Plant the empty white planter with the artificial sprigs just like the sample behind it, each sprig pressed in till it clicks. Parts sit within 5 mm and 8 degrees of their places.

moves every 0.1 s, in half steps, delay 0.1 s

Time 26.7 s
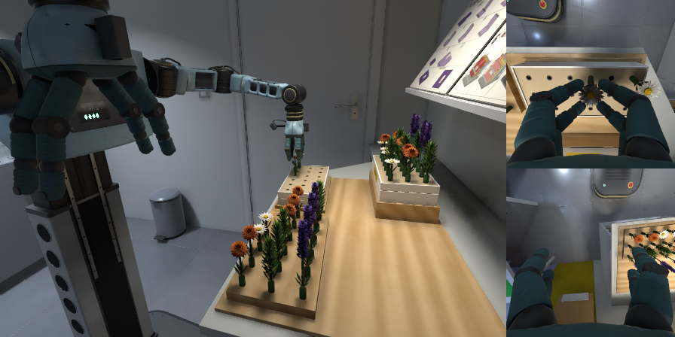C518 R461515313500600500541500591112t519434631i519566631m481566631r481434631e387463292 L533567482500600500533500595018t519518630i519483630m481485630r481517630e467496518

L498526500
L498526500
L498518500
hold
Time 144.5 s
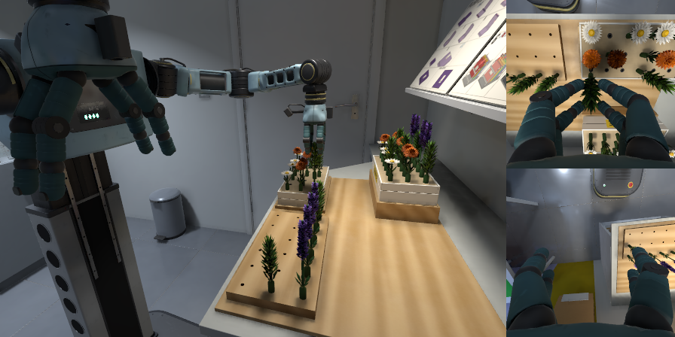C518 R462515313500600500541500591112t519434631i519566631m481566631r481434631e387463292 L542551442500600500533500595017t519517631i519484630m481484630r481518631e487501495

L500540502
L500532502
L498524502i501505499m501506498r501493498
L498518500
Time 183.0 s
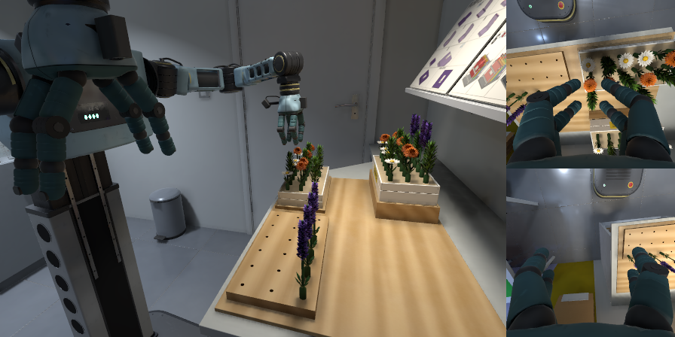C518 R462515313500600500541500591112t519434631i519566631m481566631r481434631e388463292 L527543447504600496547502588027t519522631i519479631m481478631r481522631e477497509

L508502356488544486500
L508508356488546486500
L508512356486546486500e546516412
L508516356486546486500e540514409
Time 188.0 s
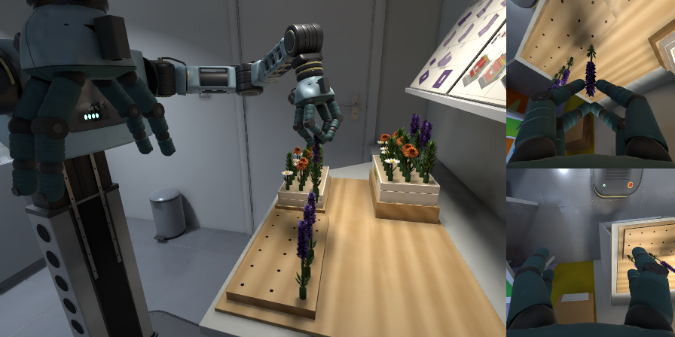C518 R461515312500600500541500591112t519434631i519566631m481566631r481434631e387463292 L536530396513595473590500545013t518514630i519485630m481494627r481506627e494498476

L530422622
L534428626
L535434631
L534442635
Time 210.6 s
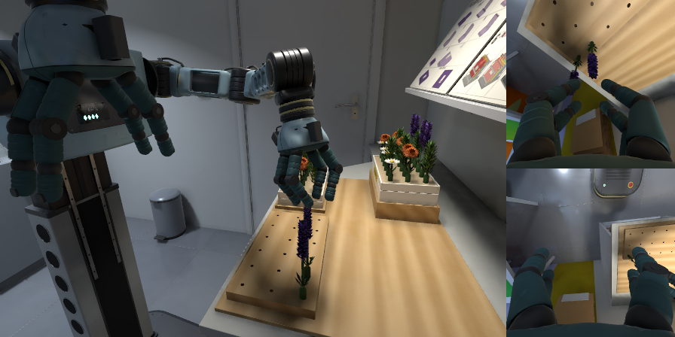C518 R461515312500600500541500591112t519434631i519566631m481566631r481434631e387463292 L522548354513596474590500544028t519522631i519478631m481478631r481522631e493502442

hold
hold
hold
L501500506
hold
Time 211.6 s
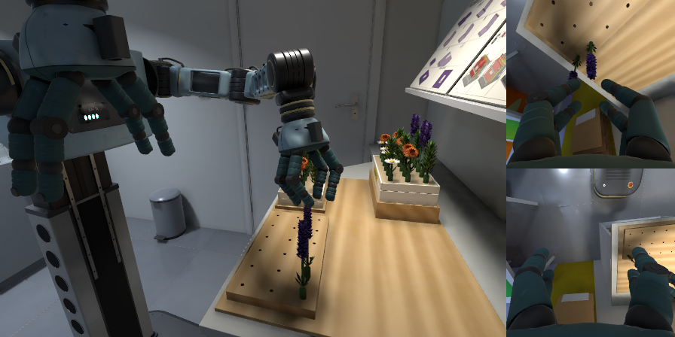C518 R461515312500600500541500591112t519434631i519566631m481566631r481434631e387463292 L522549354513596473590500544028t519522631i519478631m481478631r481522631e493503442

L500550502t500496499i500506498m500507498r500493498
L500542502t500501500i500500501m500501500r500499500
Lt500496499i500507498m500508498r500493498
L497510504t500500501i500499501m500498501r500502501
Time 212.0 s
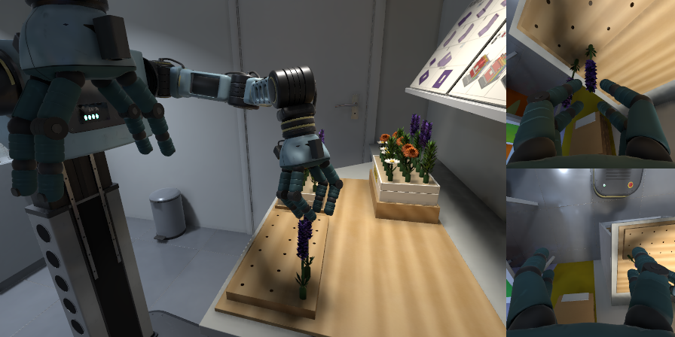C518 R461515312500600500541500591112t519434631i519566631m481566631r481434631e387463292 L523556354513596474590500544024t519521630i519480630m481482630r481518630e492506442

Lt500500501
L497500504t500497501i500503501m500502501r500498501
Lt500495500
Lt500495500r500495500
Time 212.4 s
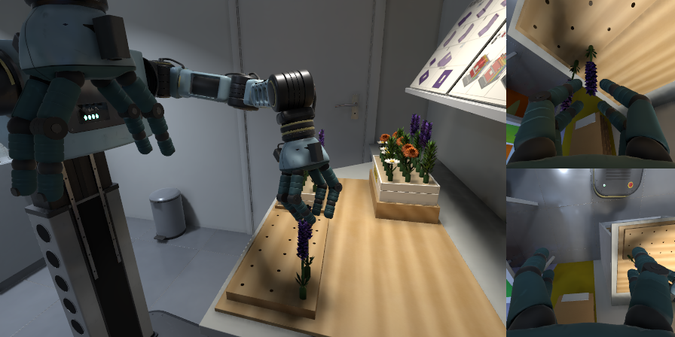C518 R461515312500600500541500591112t519434631i519566631m481566631r481434631e387463292 L523557354513596473590500544021t519519631i519482631m481482631r481518631e492506442

Lt500497499i500504499m500503499r500497499
Lt500493497i500512495m500510496r500491496
Lt500489495i500519492m500516493r500485493
Lt500489495i500520491m500515493r500485493
Lt500488496i500520492m500511495r500488495
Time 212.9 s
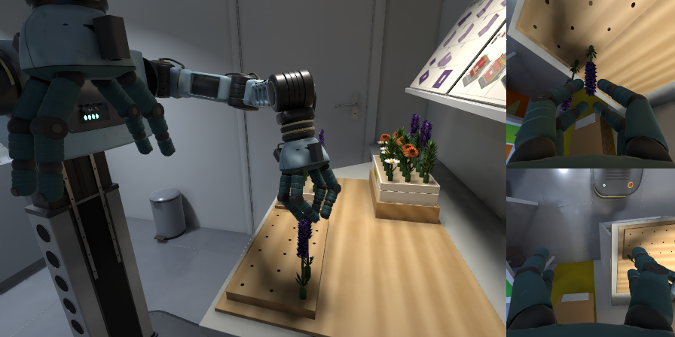C518 R461515312500600500541500591112t519434631i519566631m481566631r481434631e387463292 L523557354513596473590500544016t519516631i519483631m481492628r481508628e492506442

Lt500488496r500491496
hold
hold
L499466504
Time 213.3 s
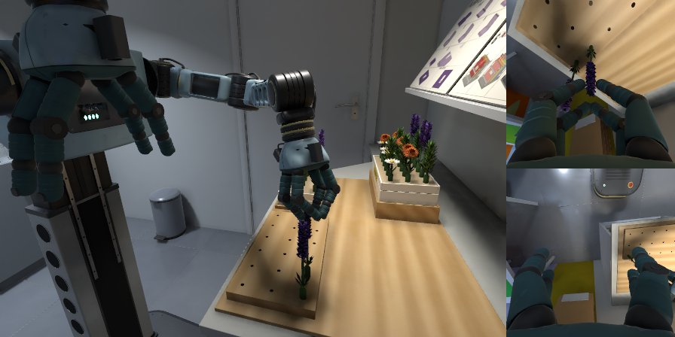C518 R461515312500600500541500591112t519434631i519566631m481566631r481434631e387463292 L523557354513596473590500544013t519515630i519485630m481494627r481506627e492506442

L501434508e506468501
L506406527e513452518
L512398552e516454541
L518398580e516462565
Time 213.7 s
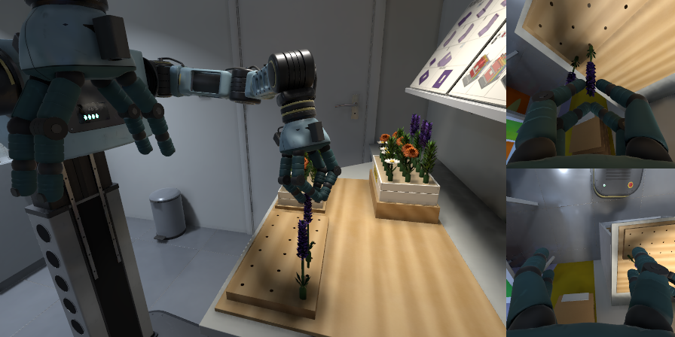C518 R461516312500600500541500591112t519434631i519566631m481566631r481434631e387463292 L523547356513595473590500545013t519514630i519486630m481494627r481506627e493502443

L525400601t500490496i500517493m500508496r500493497e517462577
L527408613
L530416620
L532422624
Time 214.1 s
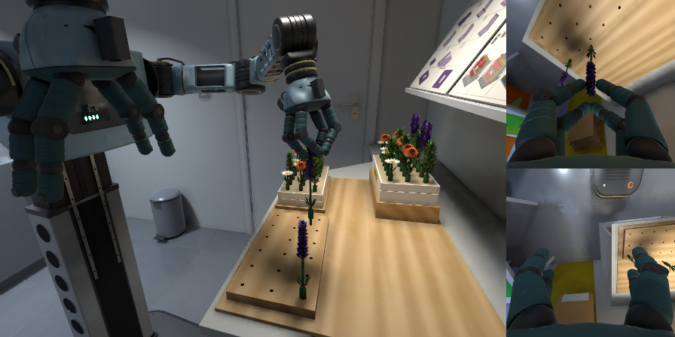C518 R461516312500600500541500591112t519434631i519566631m481566631r481434631e387463292 L527531372514595473590500545013t519515630i519486630m481494627r481506627e496496456

L533428628
L533434632
L532438634
L534442635
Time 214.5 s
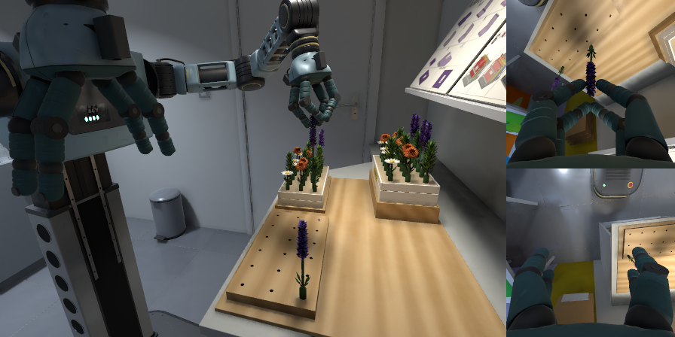C518 R461515312500600500541500591112t519434631i519566631m481566631r481434631e387463293 L533519392514595473590500544013t519515630i519486630m481494627r481506627e495493471

L536448637e478484578
L536456639e474482577
L535464641
L535476643
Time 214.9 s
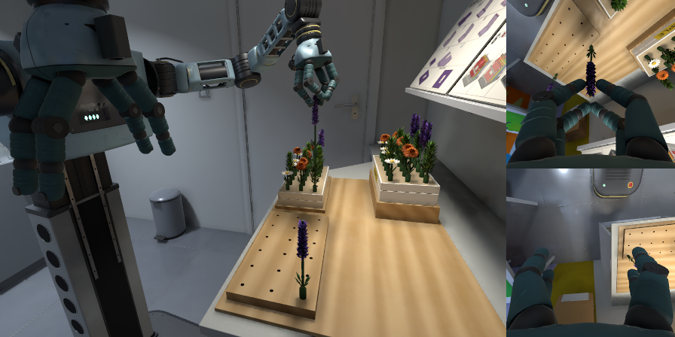C518 R462515312500600500541500591112t519434631i519566631m481566631r481434631e387463292 L539511415513595473590500544013t519515630i519486630m481494627r481506627e492490485

L535490643
L535512641
L534534635
L530562620
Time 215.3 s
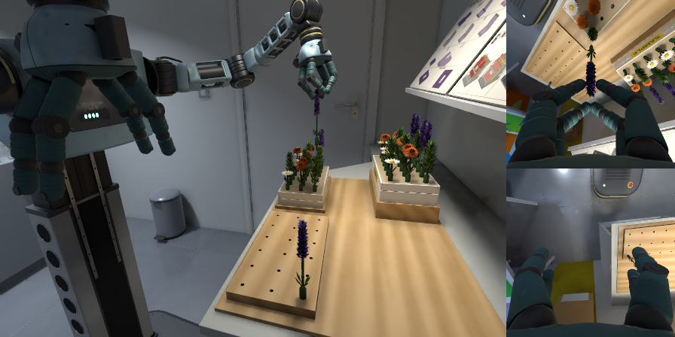C518 R461515313500600500541500591112t519434631i519566631m481566631r481434631e387462292 L545510438513595473590500544013t519515630i519486630m481494627r481506627e486490497

L527582605
L520598584
L514602567
L509596550
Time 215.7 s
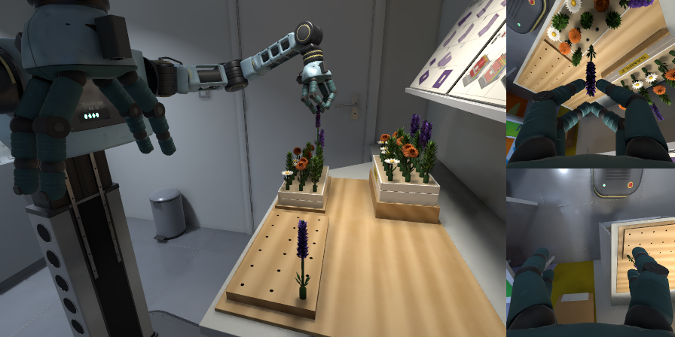C518 R462515313500600500541500591112t519434631i519566631m481566631r481434631e387462292 L550524455513595473590500544013t519515630i519486630m481494627r481506627e480494505

L505580535
L503550519
L501524508
hold
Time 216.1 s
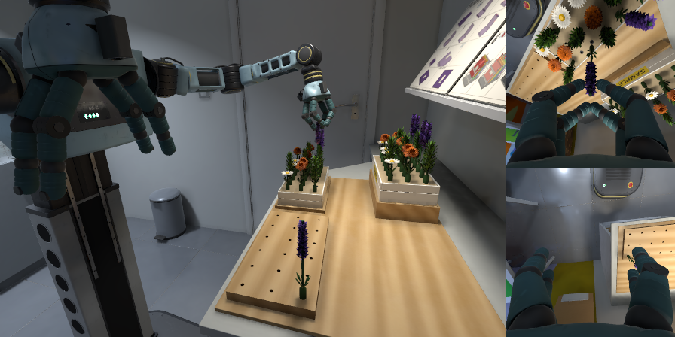C518 R462515313500600500541500591112t519434631i519566631m481566631r481434631e387462292 L551536461513595473590500544014t519515630i519485631m481494627r481506627e477496509

Li500519491m500509496r500491496
L496498499
hold
L496508499
L496528497
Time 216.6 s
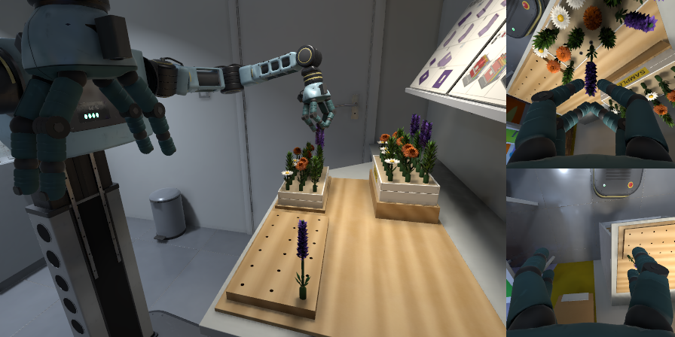C518 R462515313500600500541500591112t519434631i519566631m481566631r481434631e387462292 L551537461513595473590500544016t519516631i519484631m481494628r481506628e476497509

L494538497
L496534499
L496522499
L496516499
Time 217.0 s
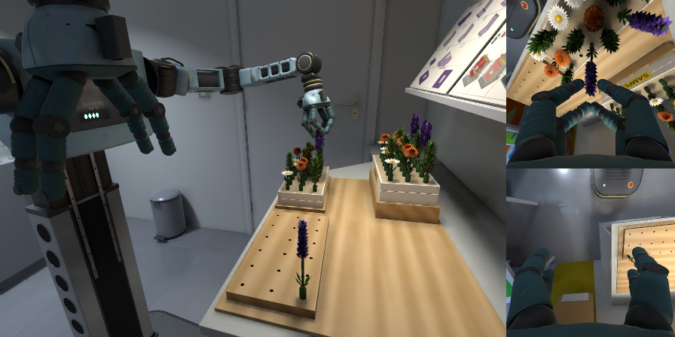C518 R462515313500600500541500591112t519434631i519566631m481566631r481434631e387462292 L551542460513595473590500544016t519516631i519484631m481494628r481506628e476498510

L496512499
L498510500
L498508500
hold
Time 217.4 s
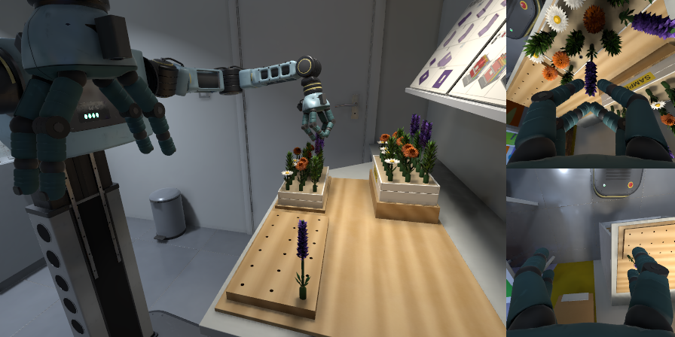C518 R462515313500600500541500591112t519434631i519566631m481566631r481434631e387462292 L551545460513595473590500544016t519516631i519484631m481494628r481506628e476498510

hold
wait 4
L496498497
hold
hold
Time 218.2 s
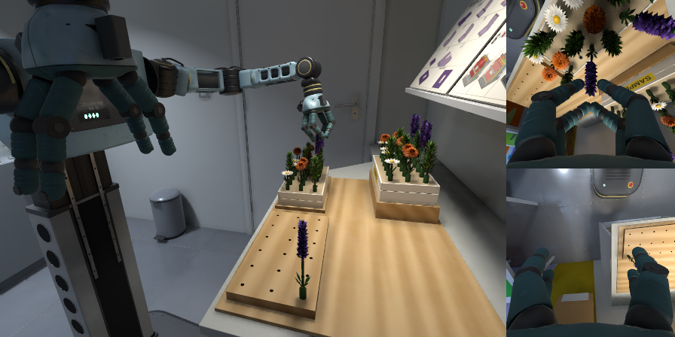C518 R462515313500600500541500591112t519434631i519566631m481566631r481434631e387462292 L551545460513595473590500544016t519516631i519484631m481494628r481506628e476498510

hold
L496512499
L496524499
L496528499
L498522500
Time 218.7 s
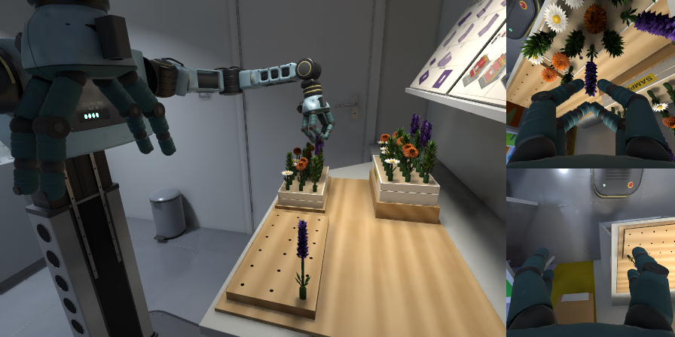C518 R462515313500600500541500591112t519434631i519566631m481566631r481434631e387462292 L551547460513596474590500544016t519516631i519484631m481494628r481506628e476499510

hold
hold
L498510500
hold
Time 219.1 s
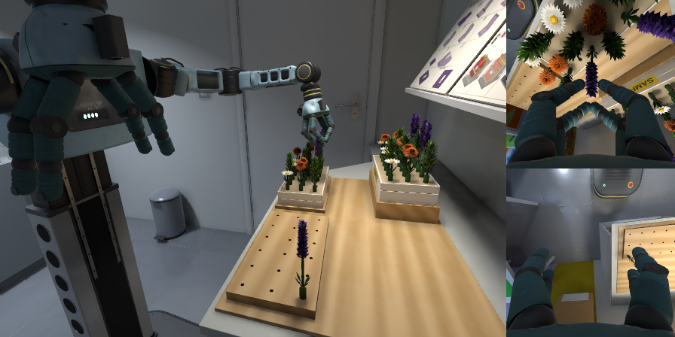C518 R461515312500600500541500591112t519434631i519566631m481566631r481434631e388462292 L551549460514595474590499544016t519517631i519485630m481494628r481506628e476499510

hold
L496500499
L496492499
hold
L496492499
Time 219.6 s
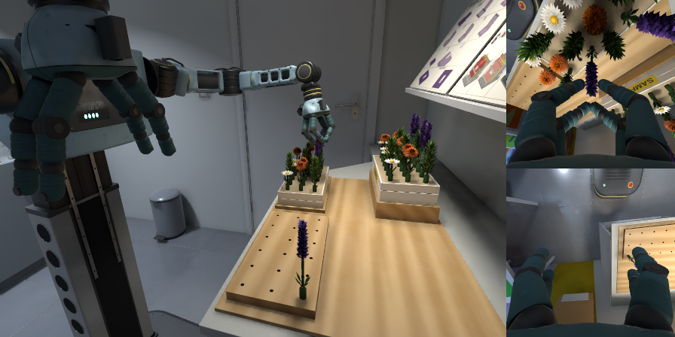C518 R462515313500600500541500591112t519434631i519566631m481566631r481434631e388462292 L551548460513596474590500544016t519517631i519485630m481494628r481506628e476499510

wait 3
L496496499t500490497i500515494m500507497r500493497
L496498499t500497499i500505498m500502499r500498499
L496500499t500501500i500499500m500499500r500501500
L496496499t500503500i500497500m500497500r500503500
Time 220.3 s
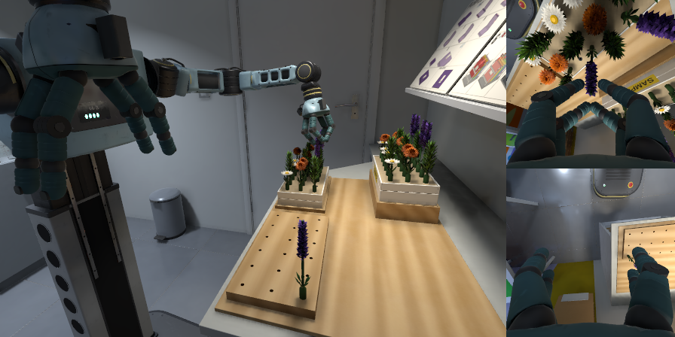C518 R462515313500600500541500591112t519434631i519566631m481566631r481434631e387462292 L551548460513595473590500544018t519518631i519483631m481494628r481506628e475499510

L498470500t500504500i500496500m500496500r500504500
L496440497e509482495
L494422487i500499500
L488422472t500499500i500499500m500492502r500508502
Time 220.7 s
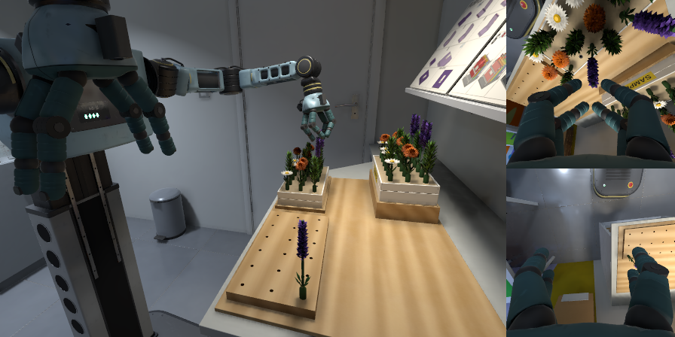C518 R462515313500600500541500591112t519434631i519566631m481566631r481434631e387462292 L551543460513595473590500544026t519522631i519480631m481490628r481510628e476498510

L482434445t500499500i500499500m500490502r500509502
L474450417t500500501m500491502r500509502
L468468392t500501500i500499500m500494502r500506502
L464480375i500499500m500496501r500504501
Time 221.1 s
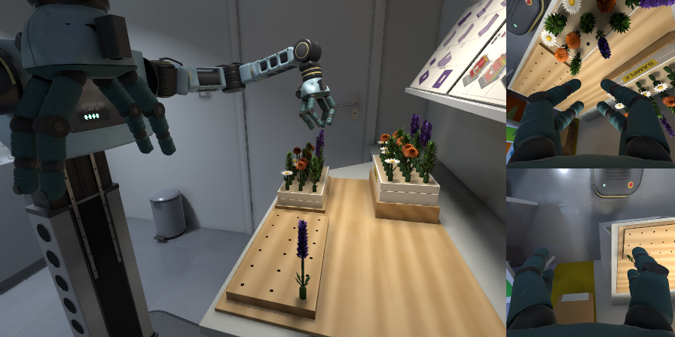C518 R462515313500600500541500591112t519434631i519566631m481566631r481434631e387463292 L548532450513596474590500545026t519522631i519479631m481481630r481518630e478496508

L459492366
L458500362
L456508360e543506432
L457514358
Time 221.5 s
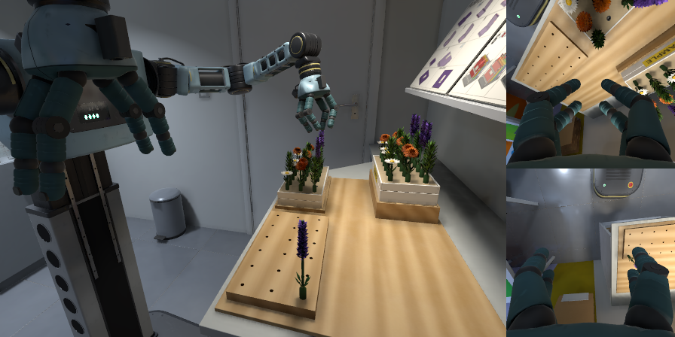C518 R462515313500600500541500591112t519434631i519566631m481566631r481434631e387463292 L542531428513596474590500545028t519522631i519478631m481478631r481521631e484497500

L457518358
L456522360
L458522362
L458524362r500501500
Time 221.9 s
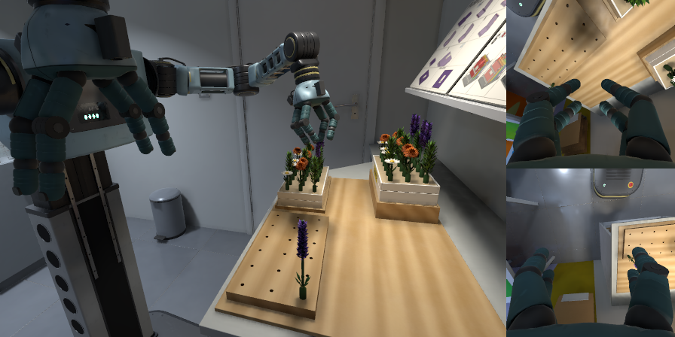C518 R462515312500600500541500591112t519434631i519566631m481566631r481434631e387463292 L536535405513596474590500545028t519522631i519478631m481478631r481521631e491498486

L458526362e522508394
L456528362e517502387
L458528362
L458528362
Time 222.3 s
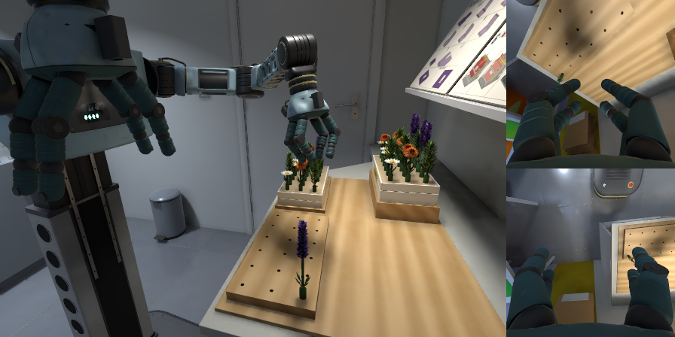C518 R461515312500600500541500591112t519434631i519566631m481566631r481434631e387463292 L529539382513596474590500544028t519522631i519478631m481478631r481522631e495500469

L458528362
L460528364
L461528371
L463526381
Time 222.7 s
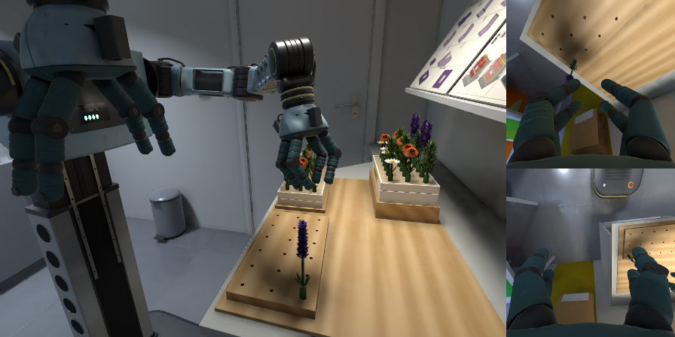C518 R461515312500600500541500591112t519434631i519566631m481566631r481434631e387463292 L523544359513596474590500544028t519522631i519478631m481478631r481522631e495501449

L468522402
L475516423
L485510453
hold
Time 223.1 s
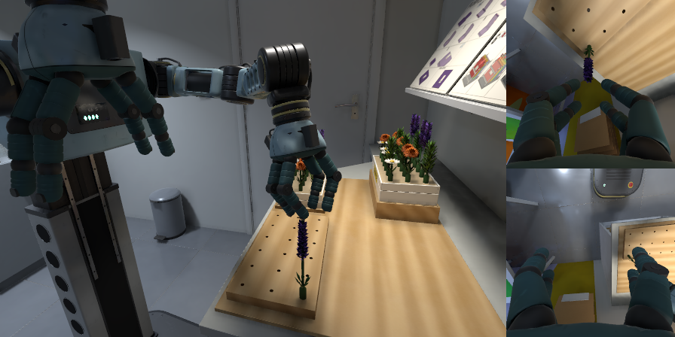C518 R461515312500600500541500591112t519434631i519566631m481566631r481434631e387463292 L518548342513596474590500544028t519522631i519478631m481478631r481522631e489501431

hold
hold
hold
hold
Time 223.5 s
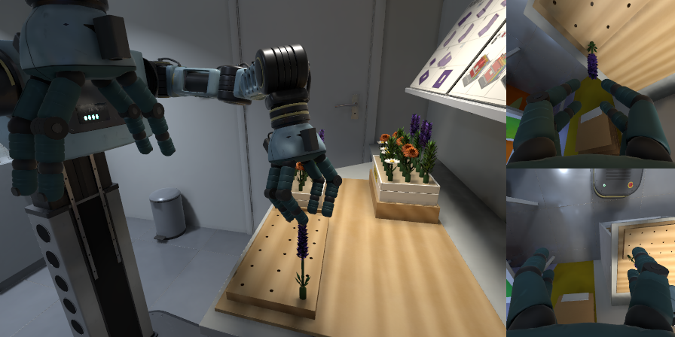C518 R461515312500600500541500591112t519434631i519566631m481566631r481434631e387463292 L517548340513596474590500544028t519522631i519478631m481478631r481522631e487501428

hold
L499498504
L501498506
hold
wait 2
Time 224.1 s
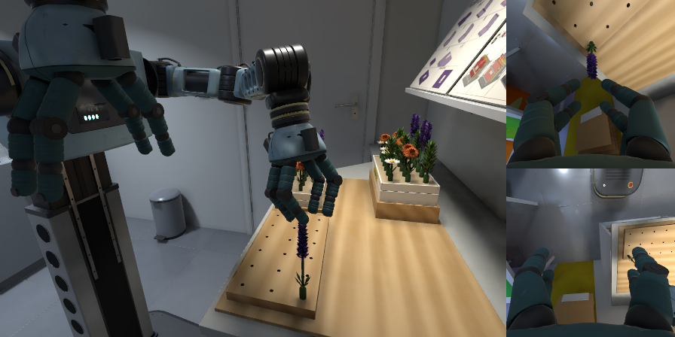C518 R461515312500600500541500591112t519434631i519566631m481566631r481434631e387463292 L518548340513596473590500544028t519522631i519478631m481478631r481522631e487501428

L499500504
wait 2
L499522504
L497544504i500501500
L497550504t500496499i500506499m500506499r500494499
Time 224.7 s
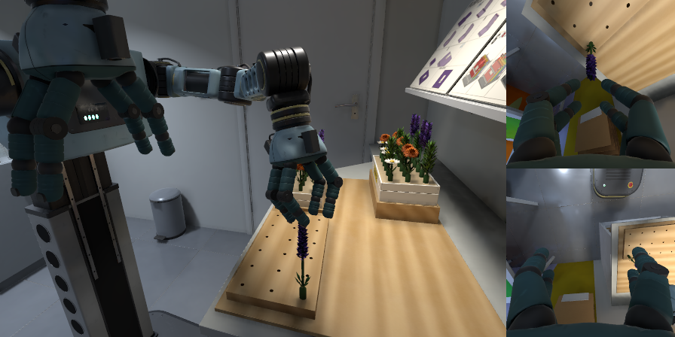C518 R461515312500600500541500591112t519434631i519566631m481566631r481434631e387463292 L518550341513595473590500544028t519522631i519478631m481478631r481522631e487501428

L497540504t500499500i500501500m500501500r500500501
L500522502t500495499i500507498m500507498r500493498
L497510504t500501501i500498501m500498501r500501501
Lm500498501
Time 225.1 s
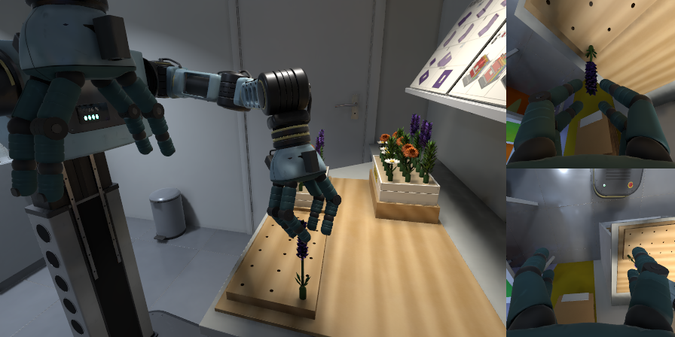C518 R461515312500600500541500591112t519434631i519566631m481566631r481434631e387463292 L518557341513596474590500544021t519519630i519482630m481482630r481519630e487505428

Li500498501m500502501r500497501
Lm500504500
Lm500505500r500495500
Lt500495499i500506499m500504499r500496499
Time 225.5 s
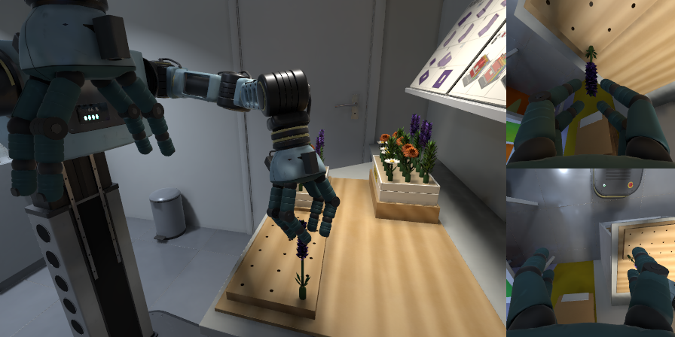C518 R461515312500600500541500591112t519434631i519566631m481566631r481434631e387463292 L518557341513596474590500544024t519521631i519480631m481483631r481517631e487505428

Lt500490497i500514496m500510496r500489496
Lt500495500i500505500m500501500r500499500
Lt500498500i500503499m500502500r500497500
Lt500494498i500511496m500507498r500493498
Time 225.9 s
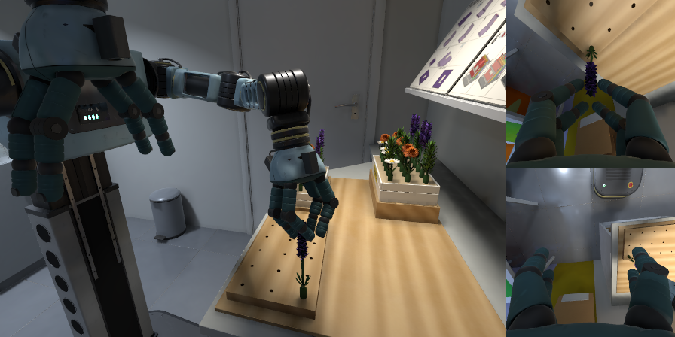C518 R461515312500600500541500591112t519434631i519566631m481566631r481434631e387463292 L518557341513596473590500544018t519518631i519483631m481489629r481511630e487505428

Lt500489495i500518492m500515493r500485493
Lt500488495i500519492m500515493r500485493
Lt500488495i500520492m500512494r500488494
hold
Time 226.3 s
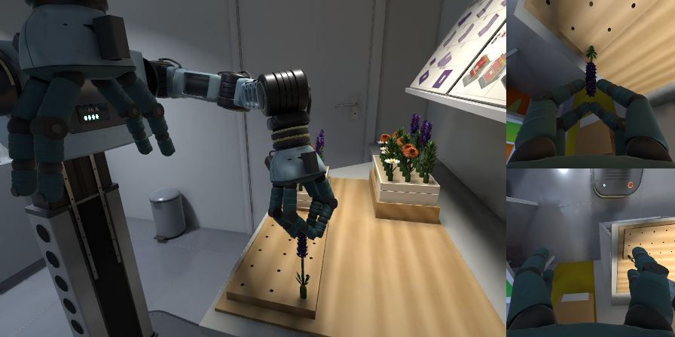C518 R461515312500600500541500591112t519434631i519566631m481566631r481434631e387463292 L518557341513596473590500544014t519516630i519486630m481494628r481505628e487505428

hold
L499466504e503478496
L501434508
L506408529
L512398556
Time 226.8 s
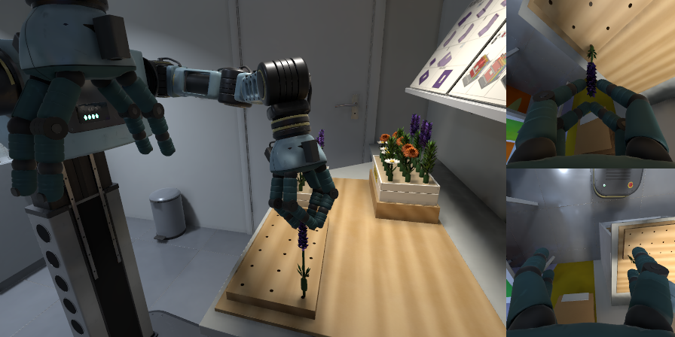C518 R461515312500600500541500591112t519434631i519566631m481566631r481434631e387463292 L518551341513595473590500545013t519515630i519486630m481494628r481505628e487503429

L520400584
L527406605
L531416618
L532422624e525472603
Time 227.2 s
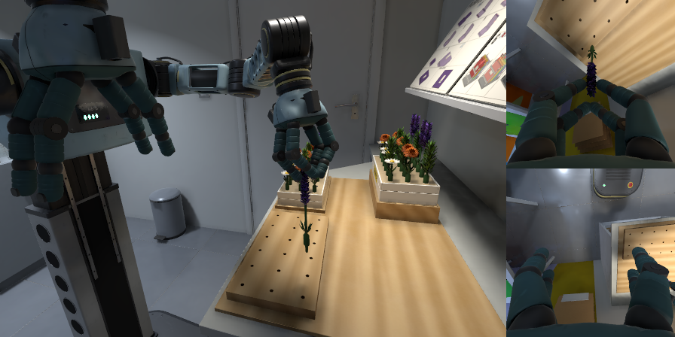C518 R461515312500600500541500591112t519434631i519566631m481566631r481434631e387463292 L521535354514595473590500544013t519515630i519486630m481494628r481505628e492497439

L533430630
L535434633
L534440635
L534442635
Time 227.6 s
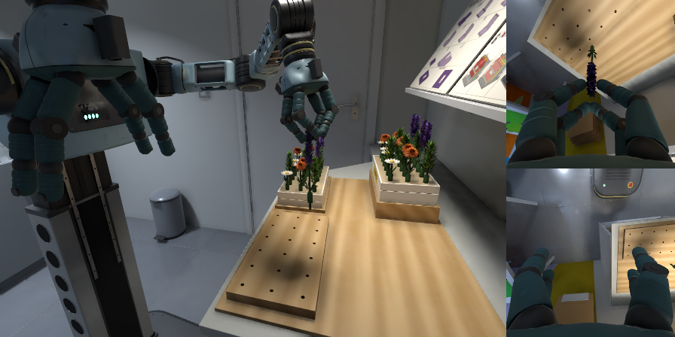C518 R461515312500600500541500591112t519434631i519566631m481566631r481434631e387463292 L527523375514595473590500545013t519515630i519486630m481494628r481505628e496493457

L534446637
L536450639
L536452639
L535456641
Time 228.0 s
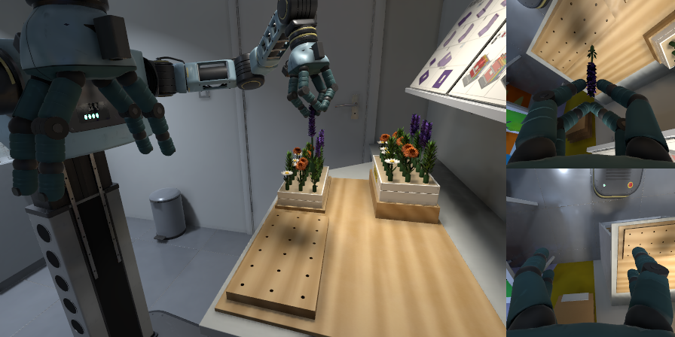C518 R461515312500600500541500591112t519434631i519566631m481566631r481434631e387463292 L533514397514595473590500544013t519515630i519486630m481494628r481505628e495492473

L535462641e474486581
L535468641
L537478643
L537490643
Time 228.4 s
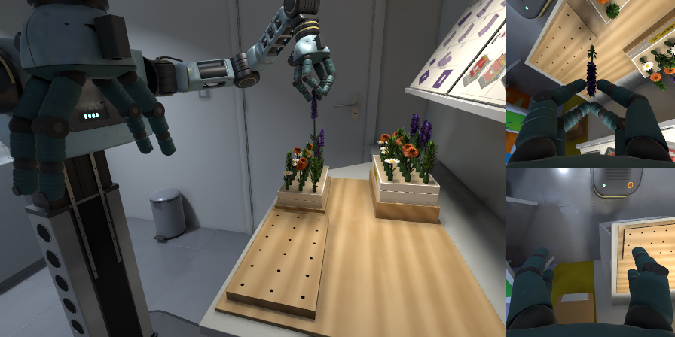C518 R461515312500600500541500591112t519434631i519566631m481566631r481434631e387462292 L539508420513595473590500544013t519515630i519486630m481494628r481505628e491490488

L534508637
L532528626
L525554601
L519578578
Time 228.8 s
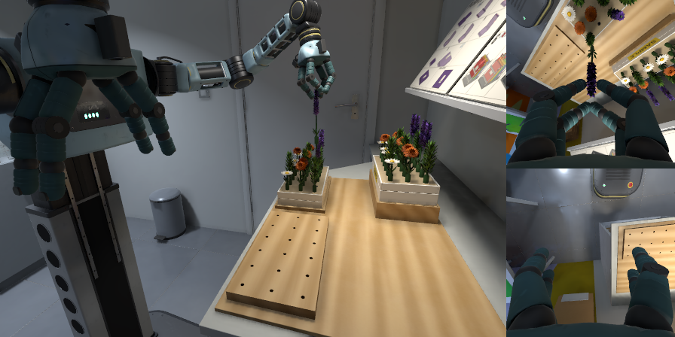C518 R462515313500600500541500591112t519434631i519566631m481566631r481434631e387462292 L545510442513595473590500544013t519515630i519486630m481494628r481505628e485491499

L511600548
L504610527
L500608510
L497592504
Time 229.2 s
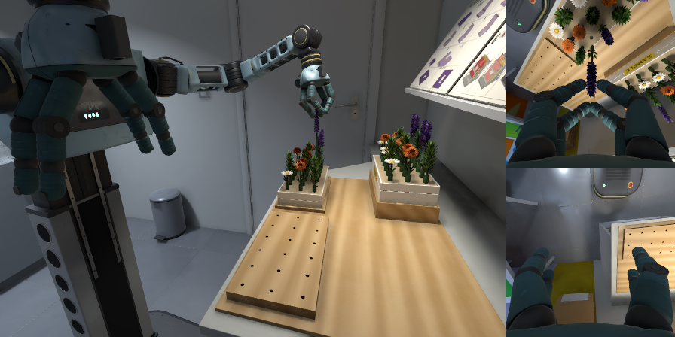C518 R462515313500600500541500591112t519434631i519566631m481566631r481434631e387462292 L548527450513595473590500544013t519515630i519486630m481494628r481505628e480495505

L496560499
L496530499
hold
hold
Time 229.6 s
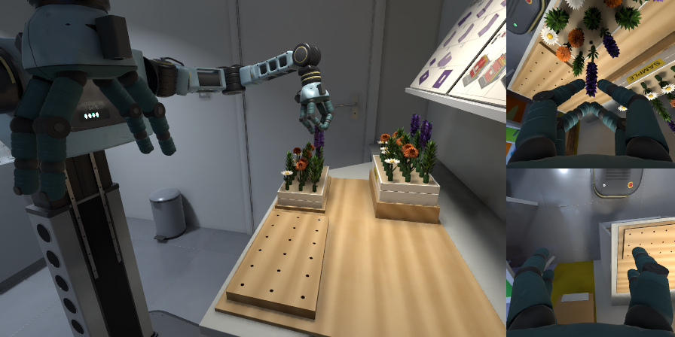C518 R462515313500600500541500591112t519434631i519566631m481566631r481434631e387462292 L548536450513595473590500544015t519516630i519485631m481494628r481505628e478497507

hold
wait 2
L496498499t500488496i500520490
L496498497
hold
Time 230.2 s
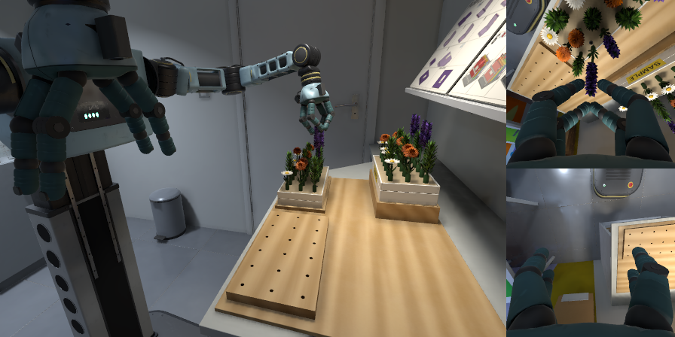C518 R462515313500600500541500591112t519434631i519566631m481566631r481434631e387462292 L547537450513595473590500544016t519517630i519484631m481494628r481505628e478498507

hold
hold
L496518499
L494536499
L494540499
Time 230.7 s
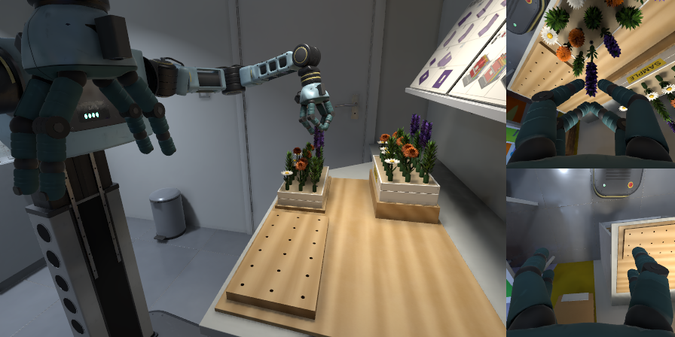C518 R462515313500600500541500591112t519434631i519566631m481566631r481434631e387462292 L547537449513595473590500544016t519517630i519484631m481494628r481505628e478498507

L494532499
L496524497
L496518499
L498512500
